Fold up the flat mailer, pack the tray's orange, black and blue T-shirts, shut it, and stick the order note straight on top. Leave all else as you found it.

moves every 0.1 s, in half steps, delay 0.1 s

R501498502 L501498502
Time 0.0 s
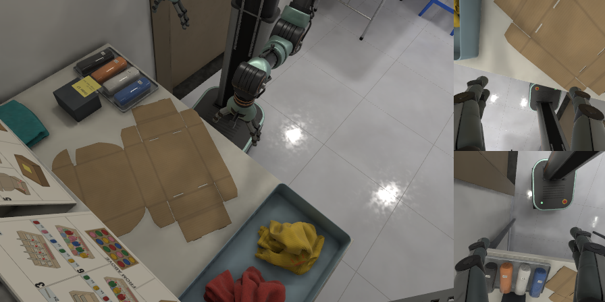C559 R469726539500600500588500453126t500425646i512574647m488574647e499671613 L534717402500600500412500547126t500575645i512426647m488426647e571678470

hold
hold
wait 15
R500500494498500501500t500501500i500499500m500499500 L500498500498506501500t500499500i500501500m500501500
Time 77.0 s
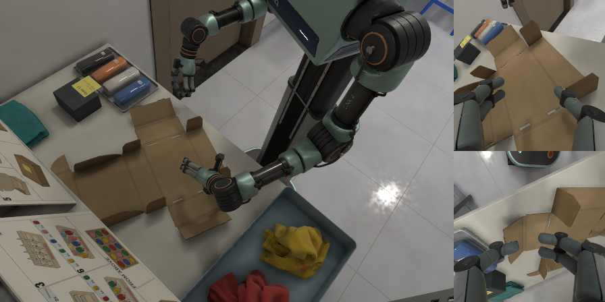C559 R485741454483591462552476418026t500477630i512520631m488520631e562674517 L506741377468567567591540504080t500549646i512452647m488452647e592682374

Rt500502500i500500499m500500499 L447498497537442462500
Ri500501501m500501501 L468498500523462476500
R503498503
hold
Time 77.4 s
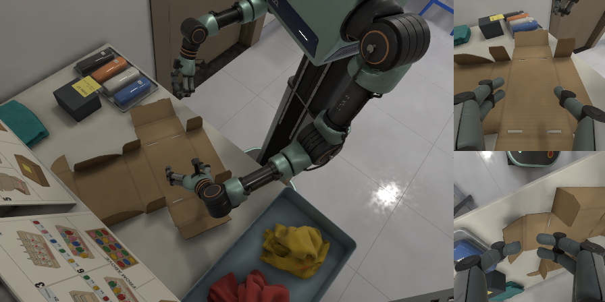C559 R485741454483591462552476418023t500479629i512519630m488519630e562674517 L495741377458559569589510545080t500549645i512452646m488452647e586682372

Ri500501500 L504498500500500500500
L502500499
hold
hold
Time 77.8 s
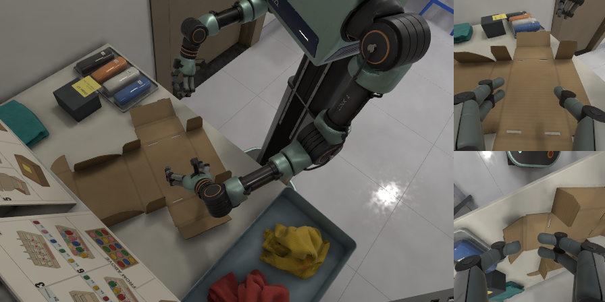C559 R485741454483591462552476418024t500479629i512520631m488520631e562674517 L495741377458559569589510545080t500549645i512452646m488452647e586682372

L503498501 B500501500
B499509500
B498524500
B497540501
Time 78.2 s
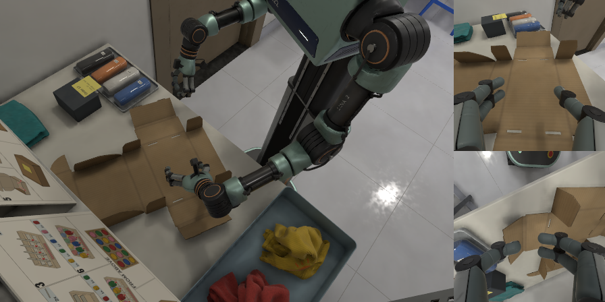C559 R486742453483591462552475418024t500479629i512520631m488520631e564674514 L495741376458559569589510545080t500549645i512452646m488452647e588682369

R508494488501500502500 B497549501
B497551501
B498543501
B498527501
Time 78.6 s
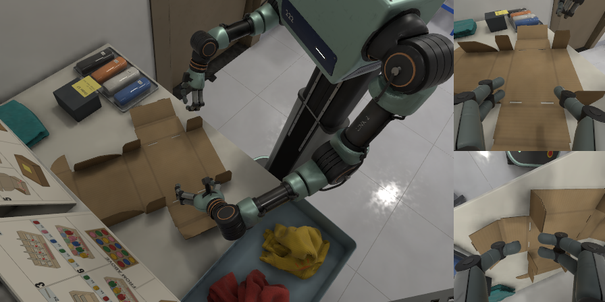C559 R497741434482591462552476418024t500479629i512520631m488520631e574674496 L507741356458559569589510545080t500549645i512452646m488452647e599682351

hold
hold
hold
hold
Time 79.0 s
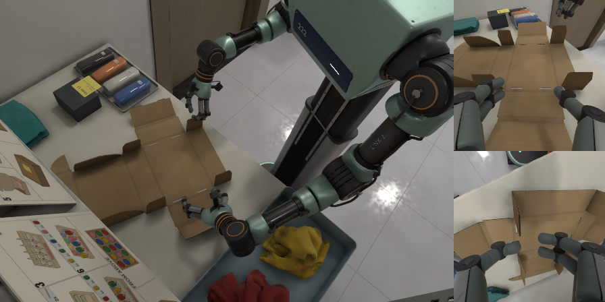C559 R498741432483591462552475418024t500479629i512520631m488520631e575674495 L509741354458559569588510546080t500549645i512452646m488452647e600682350

hold
hold
hold
hold
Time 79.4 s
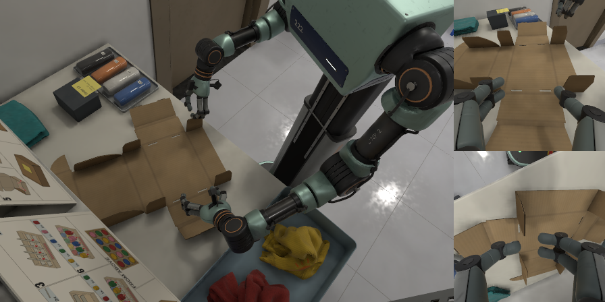C559 R499741431482591462552476418024t500479629i512520631m488520631e575674495 L509741353458559569588510546080t500549645i512452646m488452647e600682349

hold
hold
L497536510
R504500499 L495574515
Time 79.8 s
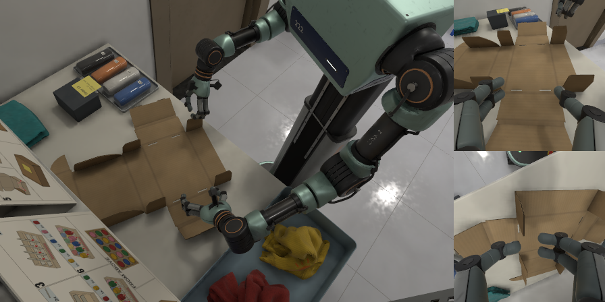C559 R498741431483591462552475418024t500479629i512520631m488520631e575674495 L509741354458559569588510546080t500549645i512452646m488452647e600682350

R502514499 L492592518
R501528502 L492584518
R501536504 L494562513
R502536506500502500500 L500538504
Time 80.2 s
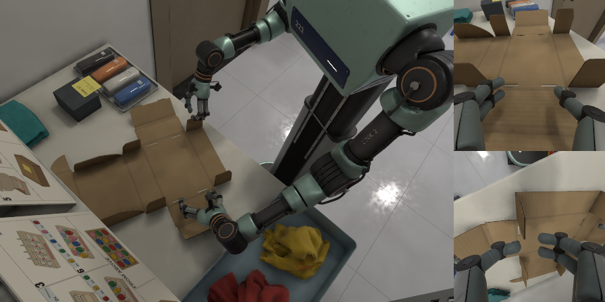C559 R499744431483591462552476418024t500479629i512520631m488520631e575674494 L507758357458558569589510545080t500549645i512452646m488452647e590680348

R501532504 L503522501
R503530503 L504522500
R503526501 L502522499
R502524499 L502524499
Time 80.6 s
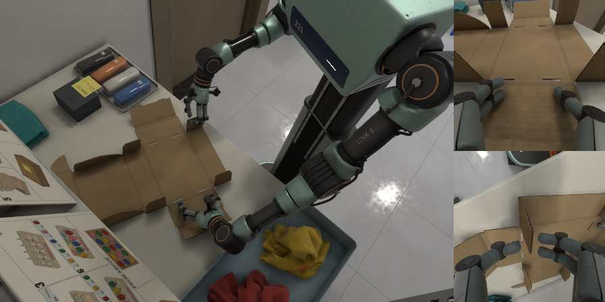C559 R499752432482591462552475418024t500479629i512520631m488520631e575675491 L506764358458558569588510546081t500550645i512452646m488452647e582676344

R499516498 L504524500
hold
Lt500497501
Rt500504500i500496500m500495500
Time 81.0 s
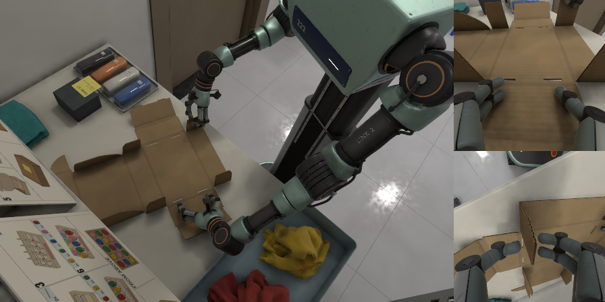C559 R499755432482591462552476418024t500479629i512520631m488520631e575676490 L506764358458557570589509546082t500551645i512452646m488452646e580675343

R497500499t500505500i500495500
Ri500495500m500495500 Lt500496502
Rt500503500i500495500m500495500
Rt500503500i500495500m500495500 Lt500495502m500499501
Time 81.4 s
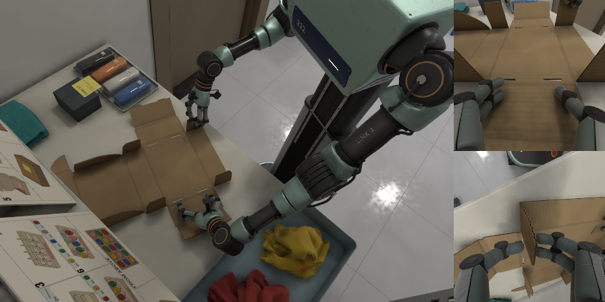C559 R499755432482591462552476418014t500484629i512515631m488514631e575676490 L506764358458557570589509545082t500551645i512452646m488452646e579675343

Rt500503500i500495500m500495500
Rt500503500i500495500m500495500 Lt500495501
Rt500504500i500495500m500495500
Rt500504500i500495500m500494500
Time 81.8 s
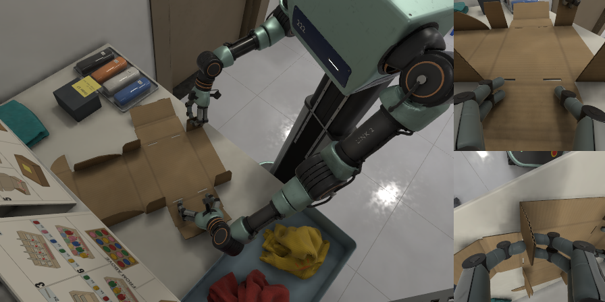C559 R499755432482591462552476418006t500487630i512510631m488509631e575676490 L506764358459557571589509545081t500550646i512452646m488452646e579675343

Rt500504500i500495500 Lt500495500
Rt500500499i500500499m500499499 Lt500494500
Rt500504496i500497497m500496496
Rt500509493i500493495m500492494
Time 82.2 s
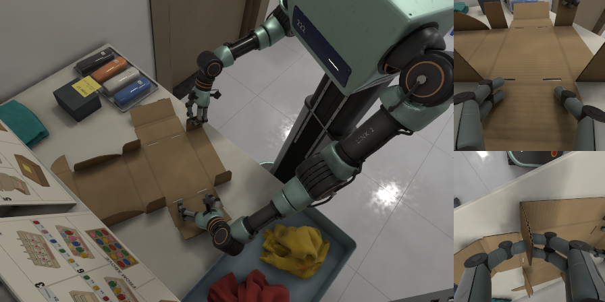C559 R499755432482591462552476418001t500489629i512507630m488506631e575676491 L506764358458557570589509545081t500550645i512452646m488451646e580675343

Rt500512492i500491495m500490494
Lt500494501
R497500497t500512492i500491495
Lm500501501
hold
Lt500493501
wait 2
R496504495
R493506494
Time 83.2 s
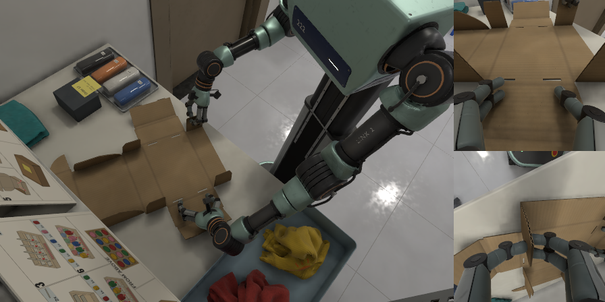C559 R499755432482591462552476418000t500489629i512506630m488506630e575676490 L506764358458558570589509545081t500550646i512452646m488451646e580675343

R484502487503500492500
R472500483509500486500
R463500478512500482500 Lm500502501
R461504477512500482500 Lm500503501
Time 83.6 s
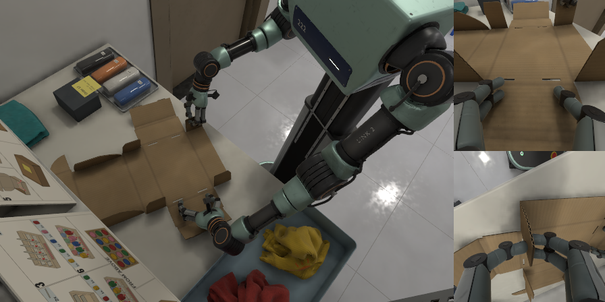C559 R497755431487593466550477417000t500490628i512506629m488506630e569678485 L507764358458558570589509545080t500549646i512452646m488450647e580675343

R461508477512500480500
R461510477512502480500 Lt500495500m500504501
R461514477512502480500t500511495i500491496m500489493
R461518477510502481500 Lt500496500m500506500
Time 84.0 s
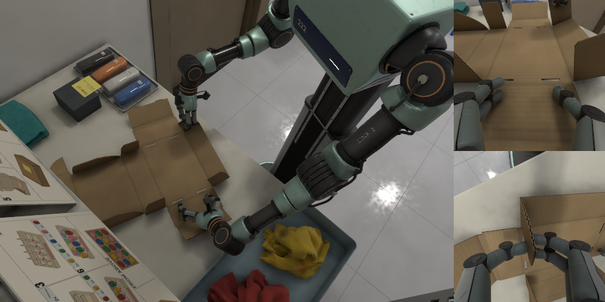C559 R491755428499597475547478414000t500490626i512506629m488507631e558682477 L507764358458558570588509546079t500547646i512452646m488449647e580675343

R463520478512500480500
R466524479512500482500t500509497m500487492 Lt500497500m500506500
R471526479511500483500 Lt500496501m500506501
R474528482511502483500 Lt500496501m500506501
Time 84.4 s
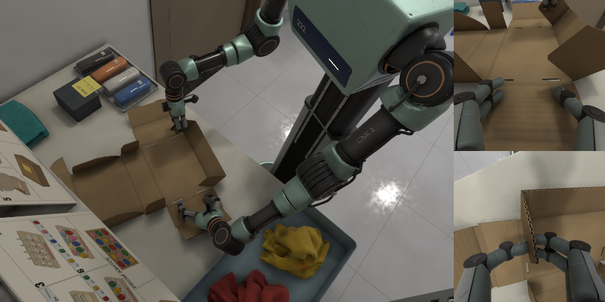C559 R485757424511598484544480413000t500491626i512507630m488507632e545682467 L506764358458557570588509546080t500549645i512452646m488451646e580675343

R476532483511502483500 Lm500506501
R480534486511500483500t500509498m500486490
R482534488511500483500
R487534488509500486500 Lm500506501
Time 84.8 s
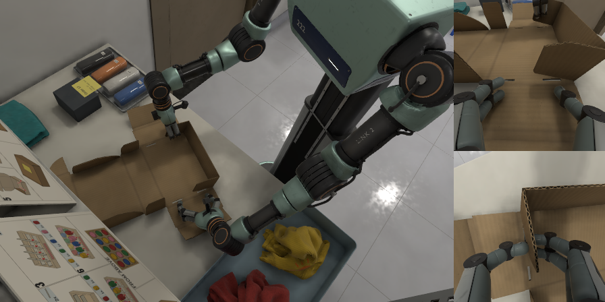C559 R481762422523597492542482411000t500491626i512506630m488507632e532679458 L506764358458557570588509546081t500550645i512452646m488452646e580675343

R493524492507500491500
Lt500494501
Rm500486489
hold
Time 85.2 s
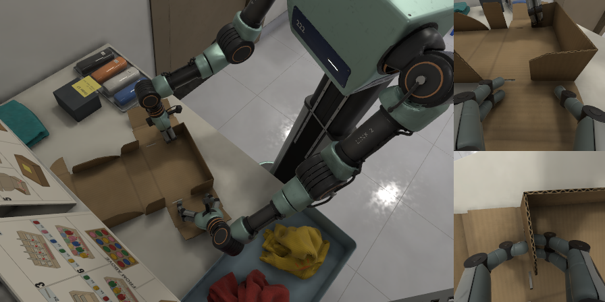C559 R479765421529596496542484411000t500490628i512506630m488507632e528678455 L506764357458557570588509546081t500550646i512452646m488452646e580675343

hold
Rt500505499i500496498m500492495
Rt500501500i500499500m500499500
Rt500498500i500501500m500502500 Lt500493500
Rt500497500i500503500m500503500
Rt500496500i500504500m500504499
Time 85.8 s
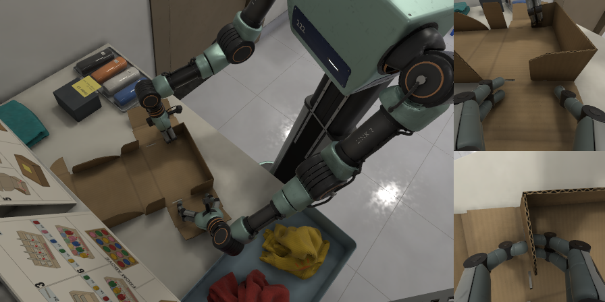C559 R480765421528596496542484411001t500489628i512506630m488508633e528678455 L506764357458557570588509546081t500550646i512452646m488452646e580675343

Rt500492501i500510500m500511499
Rt500489502i500513501m500513499
Rt500492501
R497502499
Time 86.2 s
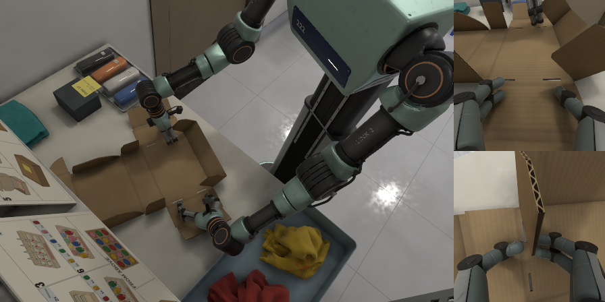C559 R480766421528596495541484410021t500480629i512517630m488519631e528678455 L506764358458557570588509546081t500550645i512452646m488452646e580676343

Ri500503500m500502499
hold
Lt500492501m500506501
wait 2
R495484498498500505500
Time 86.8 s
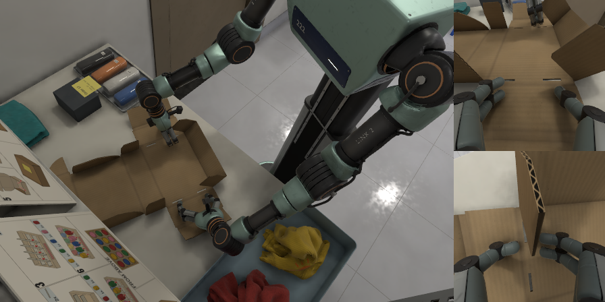C559 R480766421528596495541484410028t500477629i512521631m488522630e528678455 L506764357458557570588509546081t500550645i512452646m488452646e580675343

R493452498496500512500
R491428499494500517500
R479418491490500523500 Lt500491501
R464420480489498528500
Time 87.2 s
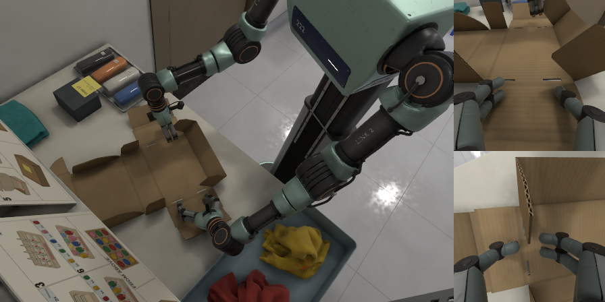C559 R478755421518598492543484411028t500477629i512522631m488522630e537681460 L506764357458557570588509546081t500550646i512452646m488452646e580675343

R441442463489498528500
R422468449489498528500 Lm500507501
R411482442489500526500
R411488442490500525500 Lm500508501
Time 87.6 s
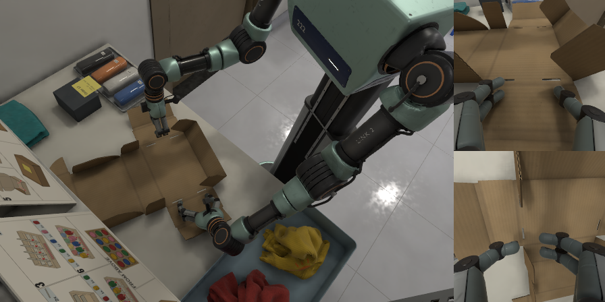C559 R465744412499599484547486413028t500477629i512522631m488522630e535680457 L506764358458557570589509546080t500549646i512452646m488451647e580675343

R413506446492500523500 Lt500492500
R427530455493498516500
R451528472497500510500
hold
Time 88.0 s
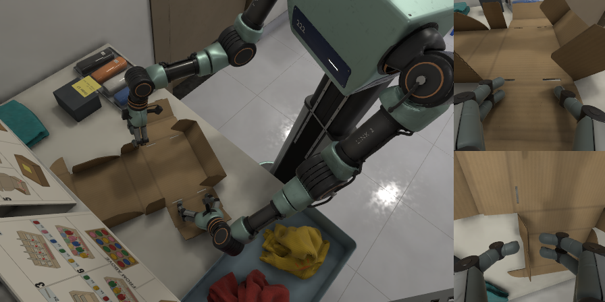C559 R449746402486596478549488414028t500477629i512522631m488522630e526676450 L506764357458557570588509546081t500550646i512452646m488452647e580676343

hold
Lt500491500
hold
Lt500491500
